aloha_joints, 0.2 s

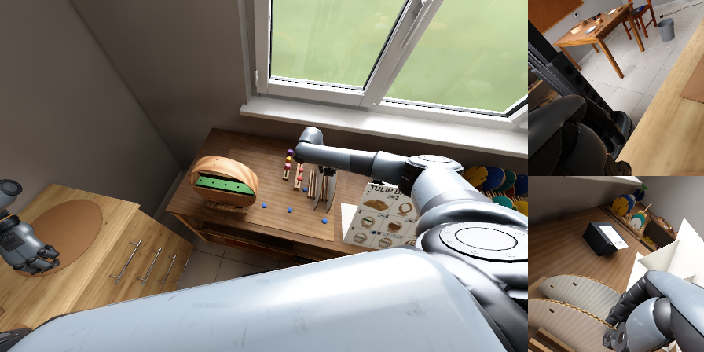R joints 41 51 -69 83 50 -99 157, 523 -366 147, 0 0 -100, -40 -92 0, 1, tips 17 36 124, 24 54 125, 6 54 125, -13 40 67. L joints 10 83 -32 74 100 -100 -151, 311 620 227, -4 11 -99, 79 61 4, 20, tips 16 -28 124, 25 -65 124, 6 -65 124, -13 -40 66. Torso joints 810. Base. Head -10 57. Camera 119 -12 811, 54 -10 -84, -18 -98 0
[0.179, 1.443, -0.556, 1.293, 1.747, -1.753, -2.641, 0.21, 0.016, -0.028, 0.124, 0.025, -0.065, 0.124, 0.006, -0.065, 0.124, -0.013, -0.040, 0.066, 0.723, 0.887, -1.199, 1.450, 0.880, -1.734, 2.748, 0.01, 0.017, 0.036, 0.124, 0.024, 0.054, 0.125, 0.006, 0.054, 0.125, -0.013, 0.040, 0.067, 0.810, 0.000, 0.000, 0.000, -0.177, 0.993]

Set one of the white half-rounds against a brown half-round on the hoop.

[0.179, 1.443, -0.556, 1.293, 1.747, -1.754, -2.641, 0.21, 0.017, -0.028, 0.123, 0.025, -0.065, 0.124, 0.006, -0.065, 0.124, -0.013, -0.040, 0.066, 0.723, 0.887, -1.200, 1.449, 0.880, -1.734, 2.748, 0.00, 0.018, 0.047, 0.120, 0.024, 0.051, 0.123, 0.006, 0.050, 0.122, -0.013, 0.040, 0.064, 0.810, 0.000, 0.000, 0.000, -0.175, 0.993]
